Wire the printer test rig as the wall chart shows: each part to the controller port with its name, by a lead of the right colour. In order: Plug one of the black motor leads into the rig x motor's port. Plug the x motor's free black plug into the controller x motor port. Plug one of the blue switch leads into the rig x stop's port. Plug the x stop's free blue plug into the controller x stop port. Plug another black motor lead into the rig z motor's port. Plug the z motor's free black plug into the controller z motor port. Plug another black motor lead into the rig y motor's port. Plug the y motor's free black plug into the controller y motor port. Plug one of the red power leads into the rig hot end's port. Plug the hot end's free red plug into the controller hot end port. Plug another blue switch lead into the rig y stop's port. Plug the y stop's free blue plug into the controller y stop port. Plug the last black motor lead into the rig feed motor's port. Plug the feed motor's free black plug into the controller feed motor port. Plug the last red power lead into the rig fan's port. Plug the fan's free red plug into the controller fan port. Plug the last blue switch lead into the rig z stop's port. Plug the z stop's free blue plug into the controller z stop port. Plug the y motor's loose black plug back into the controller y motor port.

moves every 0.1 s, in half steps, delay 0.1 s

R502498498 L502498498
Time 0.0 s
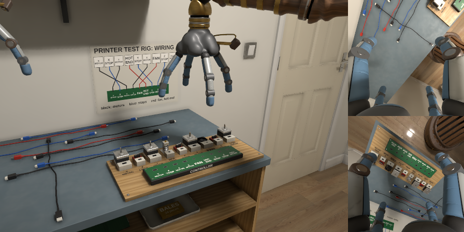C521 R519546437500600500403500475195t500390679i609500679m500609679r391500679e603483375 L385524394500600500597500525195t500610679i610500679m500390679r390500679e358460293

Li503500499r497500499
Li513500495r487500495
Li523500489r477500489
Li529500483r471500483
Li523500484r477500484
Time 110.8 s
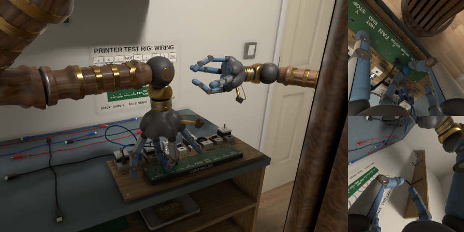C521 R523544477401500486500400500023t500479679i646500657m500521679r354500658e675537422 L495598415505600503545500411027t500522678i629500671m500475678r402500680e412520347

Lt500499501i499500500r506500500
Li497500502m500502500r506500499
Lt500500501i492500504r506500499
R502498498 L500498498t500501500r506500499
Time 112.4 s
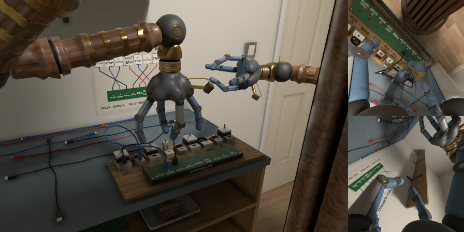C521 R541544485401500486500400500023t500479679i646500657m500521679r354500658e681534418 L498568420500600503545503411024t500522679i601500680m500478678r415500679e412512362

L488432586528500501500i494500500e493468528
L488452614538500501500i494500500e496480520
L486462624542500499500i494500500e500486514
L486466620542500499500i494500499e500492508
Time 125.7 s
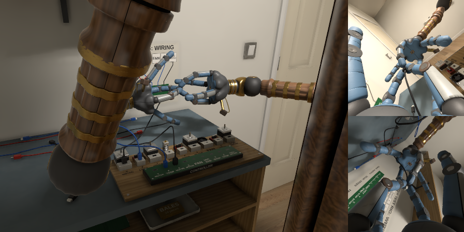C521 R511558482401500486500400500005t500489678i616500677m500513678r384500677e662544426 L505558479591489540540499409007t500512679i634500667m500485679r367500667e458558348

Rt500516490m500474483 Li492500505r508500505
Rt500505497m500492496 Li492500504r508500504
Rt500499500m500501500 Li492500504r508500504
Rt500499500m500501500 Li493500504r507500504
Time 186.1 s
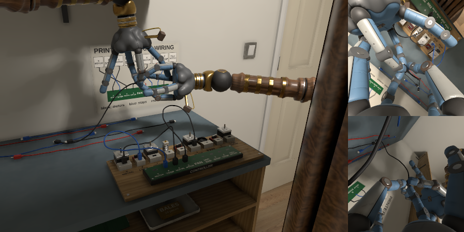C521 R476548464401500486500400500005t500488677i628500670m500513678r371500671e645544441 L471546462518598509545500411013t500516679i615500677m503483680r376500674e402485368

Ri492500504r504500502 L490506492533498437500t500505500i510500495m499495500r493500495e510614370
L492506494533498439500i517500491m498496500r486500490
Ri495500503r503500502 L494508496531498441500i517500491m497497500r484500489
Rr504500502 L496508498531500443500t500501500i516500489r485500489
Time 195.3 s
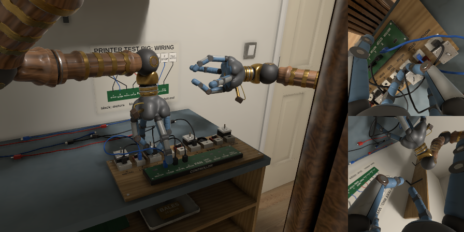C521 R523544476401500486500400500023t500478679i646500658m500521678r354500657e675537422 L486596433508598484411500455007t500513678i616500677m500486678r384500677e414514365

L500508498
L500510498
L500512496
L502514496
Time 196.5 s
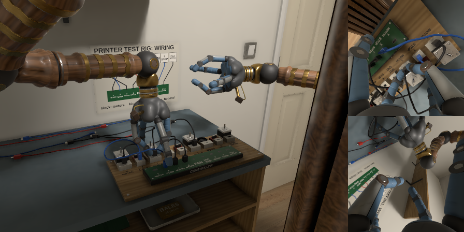C521 R523544476401500486500400500023t500478679i646500658m500521678r354500657e675537422 L485598433508598484411500455008t500514677i615500677m501486677r385500677e414514365

Lt500513499m500491500r508500502
Lt500507501m500491500r507500501
Lt500500502m500491500r506500501
Lt500497503m500496501r506500500
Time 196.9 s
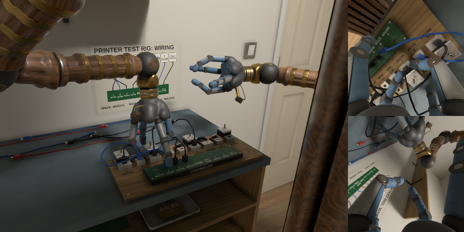C521 R523544477401500486500400500023t500478679i646500658m500521678r354500657e675537422 L486598433508598484411500455031t500528675i613500678m501477677r395500679e414515365

Lt500497502m500501501r506500500
Lm499503501r507500500
Lr507500500
Lm500502501r507500500
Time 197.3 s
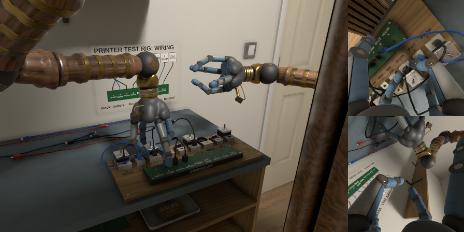C521 R523544476401500486500400500023t500478679i646500658m500521678r354500657e675537422 L485598433508598484411500455031t500525679i613500678m500474678r404500680e414514365

Lr507500500
Lr507500499
Lr506500499
hold
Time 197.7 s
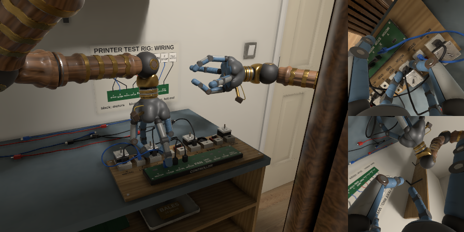C521 R523544476401500486500400500023t500478679i646500658m500521678r354500657e675537422 L485598433508598484411500455030t500525679i613500678m500475679r412500680e414514365

L502502496
hold
L500500498
hold
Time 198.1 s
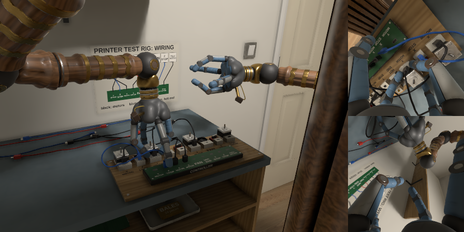C521 R523544476401500486500400500023t500478679i646500658m500521678r354500657e675537422 L486598433508598484411500455030t500525679i613500678m500475679r416500679e414515365

hold
L500486498e496490504
L500470496502500500500e490482502
L500452496508500502500
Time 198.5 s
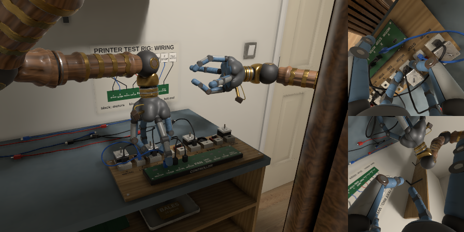C521 R523544476401500486500400500023t500478679i646500658m500521678r354500657e675537422 L486596433508598484411500455029t500525679i613500678m500475679r416500679e414514365

L500438496514500506500
L500436496520500510500
L502440496520500510500
L500444498512500506500
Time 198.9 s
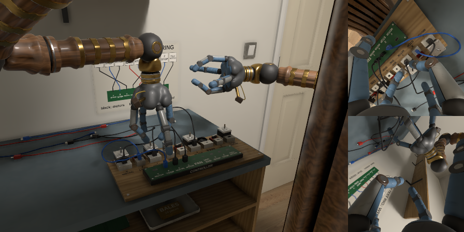C521 R523544476401500486500400500023t500478679i646500658m500521678r354500657e675537422 L486583433502600496411500455029t500525679i613500678m500475679r416500679e410509363

L496442504504500502500
L486422516
L469404527e484444522
L451408543e482438520
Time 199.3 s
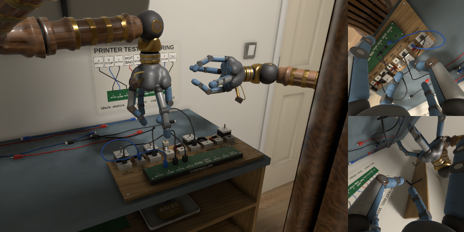C521 R523544477401500486500400500023t500478679i646500658m500521678r354500657e675537422 L482565437500600500411500455029t500525679i613500678m500475679r416500679e406499365

L435426555e484446514
L441448551
L457466535
L478484516
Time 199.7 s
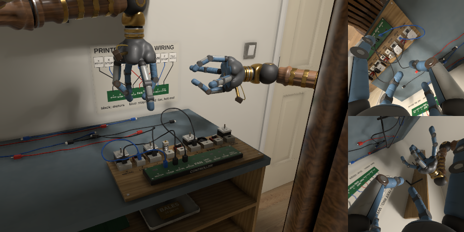C521 R523544477401500486500400500023t500478679i646500658m500521678r354500657e675537422 L470552447501600499411500455029t500525679i613500678m500475679r416500679e404490367

hold
hold
hold
hold
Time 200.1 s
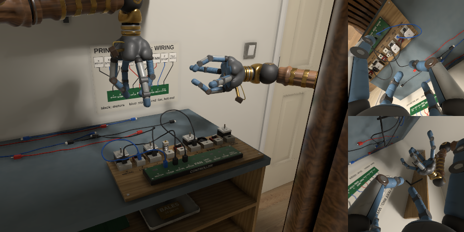C521 R523543476401500486500400500023t500478679i646500658m500521678r354500657e675537422 L469552448500600499411500455029t500525679i613500678m500475679r416500679e403490367

hold
hold
L500498498
Lt500499500i515500493m500501500r488500500
L486502498500510500500t500496500i533500480m500505500r438500479
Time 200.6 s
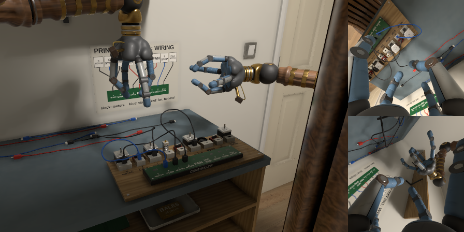C521 R523544476401500486500400500023t500478679i646500658m500521678r354500657e675537422 L469552448500600500411500455029t500524679i616500677m500476679r413500679e403490367

L466506499500524500500t500495500
L440508499500540500500t500499500m500502499
L418512499502556500500t500491495i502500498m500515492r492500494
L408520500502566500500t500497499i501500499m500505498r498500498e475458462
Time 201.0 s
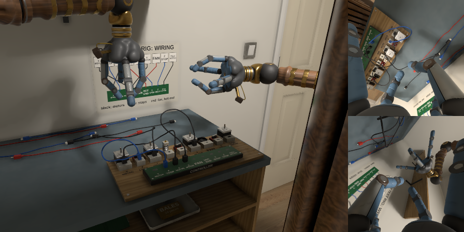C521 R523544476401500486500400500023t500478679i646500658m500521678r354500657e675537422 L459554448500600499403500477021t500521678i645500658m500480678r356500660e401488364

L410528502500570500500t500490495i498500502m500515492r501500501e479456470
L424542505500572500500t500485491i493500506m500521486r504500503e488482478
L450568509502574500500t500504503i501500499m500493504r498500498e500510494
L468588515502576500500i503500497r496500496e508522508
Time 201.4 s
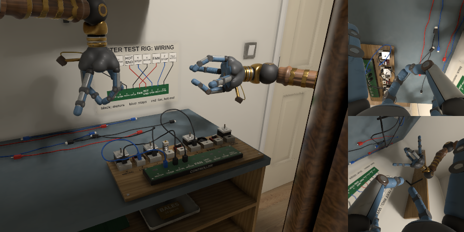C521 R523544476401500486500400500023t500478679i646500658m500521678r354500657e675537422 L440565450501600499408501539000t500511674i641500662m500495671r359500662e397482356

L477594528502578502500e516526526
L477586542502576502500e521522542
L473568558502574502500e525514556
L467550571502572500500e529510565
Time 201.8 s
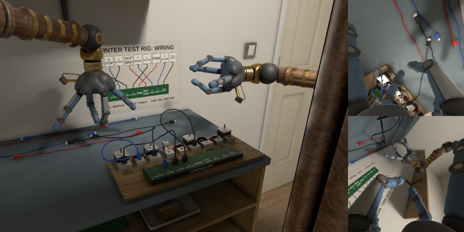C521 R523544476401500486500400500023t500478679i646500658m500521678r354500657e675537422 L434584459500600499445501584018t500519679i646500658m500482678r354500658e401486364

L465544577502570500500e533486581
L465538577504566502500e534470585
L471526565504552502500e535484571
L481518544502536500500
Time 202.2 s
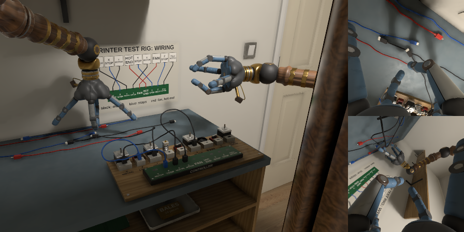C521 R523544477401500486500400500023t500478679i646500658m500521678r354500657e675537422 L426592474500600499487501599018t500519679i646500658m500481679r354500658e406483377

L492508522504520500500
L500502504504506502500
hold
L502498498
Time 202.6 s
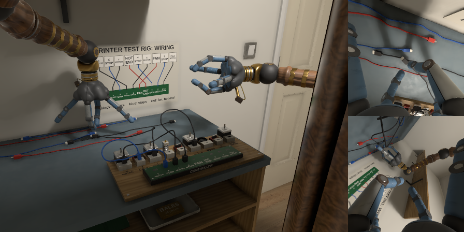C521 R523544476401500486500400500023t500478679i646500658m500521678r354500657e675537422 L424594478500600500500500600018t500519679i646500658m500481679r354500658e410483383

hold
hold
hold
hold
L500514496500508500500t500505500m500495501
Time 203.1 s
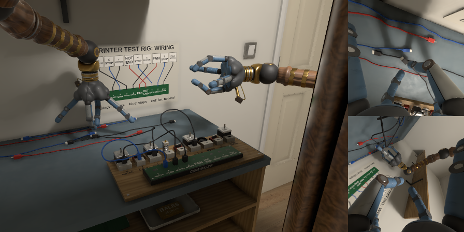C521 R523544476401500486500400500023t500478679i646500658m500521678r354500657e675537422 L424594478500600500500500600018t500519679i646500658m500481679r354500658e410483382

L500530496500514500500
L502538496500510500500m500495500
L500538498
L500530498
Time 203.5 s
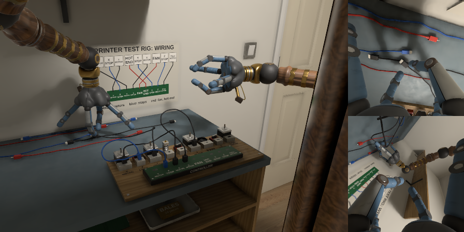C521 R523544476401500486500400500023t500478679i646500658m500521678r354500657e675537422 L424601478500600500506500600028t500524679i646500658m500477679r354500658e411487383

L502520496
L500510498e508504510
L500506498
L500502498
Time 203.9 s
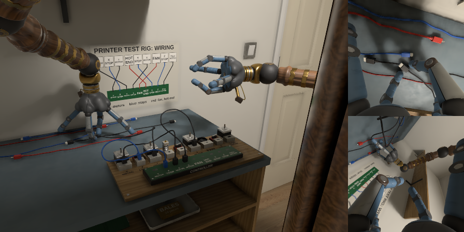C521 R523544476401500486500400500023t500478679i646500658m500521678r354500657e675537422 L424605478500600500506500600029t500524679i646500658m500476679r354500658e413490384

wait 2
Lt500495500m500505500
hold
Lt500495500m500505500
Lt500495500m500505500
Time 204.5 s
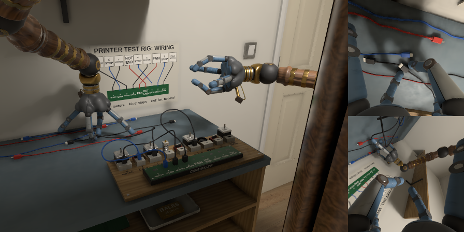C521 R523544476401500486500400500023t500478679i646500658m500521678r354500657e675537422 L424605478500600500506500600022t500520679i646500658m500479679r354500658e413490384

Lt500495500m500505500
L502502498t500495500m500505500
Lm500503500
Lt500496497i499500501m500506496r501500501
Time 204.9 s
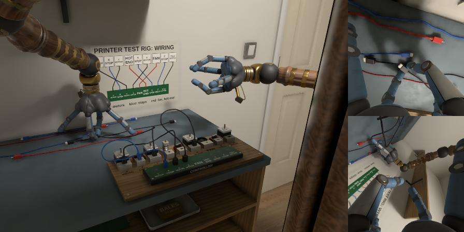C521 R523543476401500486500400500023t500478679i646500658m500521678r354500657e675537422 L424605478499600500506500600012t500515680i646500658m501483680r354500658e413490384

Lt500493495i493500506m499512493r506500505
L500502498t500489493m499517490r508500506
Li492500506r508500506
Li492500506r508500506
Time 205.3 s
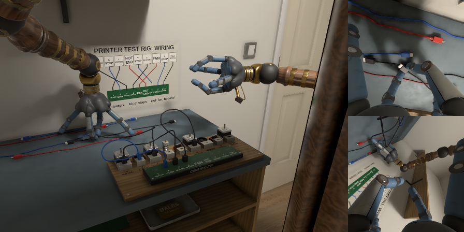C521 R523544476401500486500400500023t500478679i646500658m500521678r354500657e675537422 L424605478500600500506500600010t500514678i641500662m500484678r359500661e413490384

Lt500490495i492500506m500516492r508500505
Li492500505r508500505
Li492500505r508500505
Li492500505r507500504
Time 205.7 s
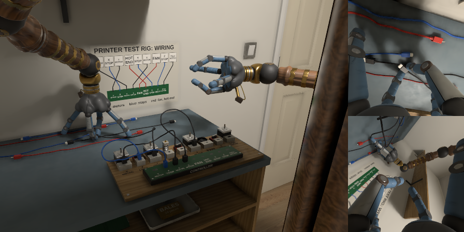C521 R523544476401500486500400500023t500478679i646500658m500521678r354500657e675537422 L424605478500600500506500600010t500514678i632500669m500485679r369500668e413490384

L500494498t500484491i492500505m500523486r506500504
L500484498t500482489i492500504m500526483r506500504
L502464496500494500500i494500503r506500503
L504442492500486498500i496500502r507500504
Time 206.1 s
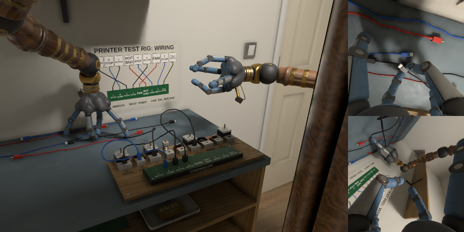C521 R523544477401500486500400500023t500478679i646500658m500521678r354500657e675537422 L424604478500600500506500600009t500513678i622500674m501485679r376500673e412489384

L508438482502468498500i496500502r506500503e478466484
L515452466500444500500
L521466456500428500500e481504466
L523472452500424498500
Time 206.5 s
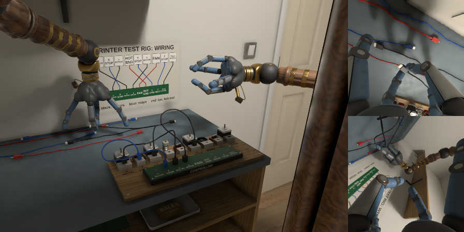C521 R523544476401500486500400500023t500478679i646500658m500521678r354500657e675537422 L427592473499600501473499596009t500513678i617500677m501485679r383500677e406483376

L523472448500422498500
L525472446498422498500
L529468445498424498500e483498462
L531456441498424500500e481488460
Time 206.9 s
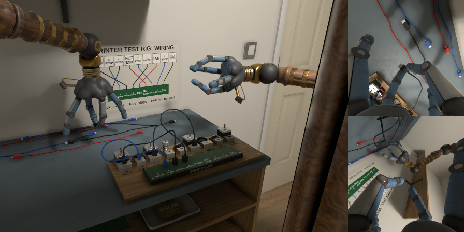C521 R523544476401500486500400500023t500478679i646500658m500521678r354500657e675537422 L432585462500600501423499564009t500513678i616500677m501485679r384500677e401484365

L529440443498424500500e481484460
L525420454498422498500e485482468
L519410468498420498500e488478480
L510422480498418498500e492482488
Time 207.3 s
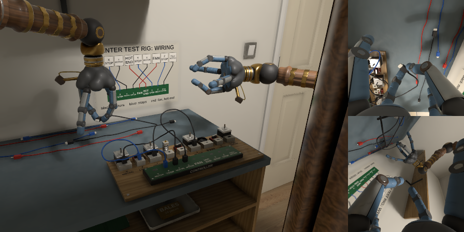C521 R523543476401500486500400500023t500478679i646500658m500521678r354500657e675537422 L438573452499600501401499517009t500513678i616500677m501485679r384500677e397481357

L508444488498418498500
L504466494498418498500
L504482498498418500500e504512506
L506486498498420500500e506512510
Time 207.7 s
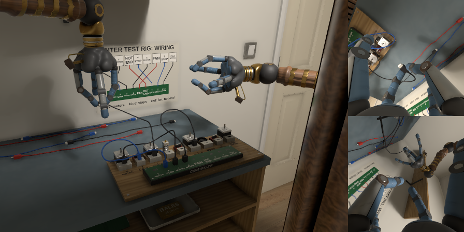C521 R523544476401500486500400500023t500478679i646500658m500521678r354500657e675537422 L440560449500600501411500455009t500513678i616500677m501485679r384500677e396479354

L512482500498420500500e506514510
L524474504500418500500e508510518
L538466511500418500500e511508530
L546466515500418500500e515510538
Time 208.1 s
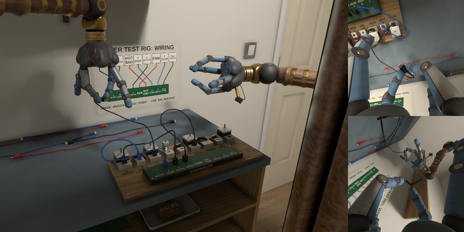C521 R523544476401500486500400500023t500478679i646500658m500521678r354500657e675537422 L443555450499600500462500407009t500513678i616500677m501485679r384500677e398482358

R494500494 L550468517500420500500e517512542
R472502483 L550470517500420500500e519510544
R447506469 L544472515500426498500e519510540
R423510455 L530480509500444498500e514508526
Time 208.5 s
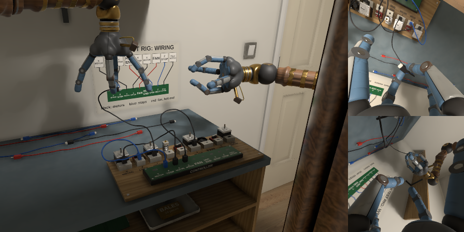C521 R520544475401500486500400500023t500478679i646500658m500521678r354500657e674538423 L453549454499600500517500401009t500513678i616500677m501485679r384500677e400484364

R407512446e451520529 L516490502500464500500
R399510446e443518537 L506496500500484500500
R397508452e435516543
R393504466e425512551
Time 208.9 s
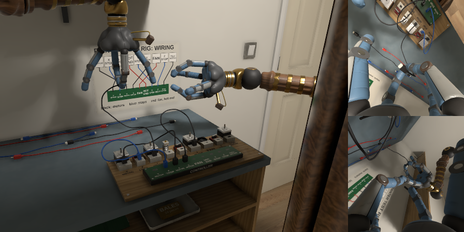C521 R501547465401500486500400500023t500478679i646500658m500521678r354500658e664542428 L457546455500600499545499411009t500513678i616500677m501485679r384500677e402485368

R398500478e421508555 Lm498527482
R416498484e433504545
R430498487e441502537
R430498489e437500537
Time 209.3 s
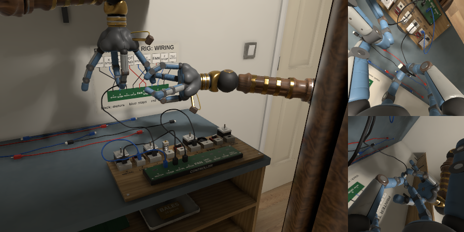C521 R479547460401500486500400500023t500478679i646500658m500521678r354500658e648544438 L457546456500600499545499411009t500513678i616500677m500485679r384500677e402485368

R430498489e435498535
R444498491e448498525
R466498493e466498515
R484498496e482498510
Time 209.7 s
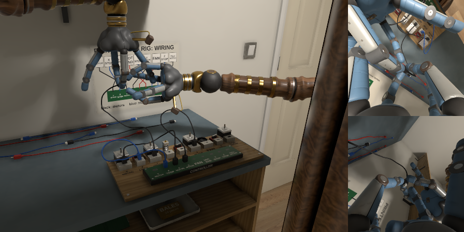C521 R463547457401500486500400500023t500478679i646500658m500521678r354500658e634544446 L457546455500600499545499411009t500513678i616500677m500485679r384500677e402485368

R496498498e490500506
Re494502502
R502498500
hold
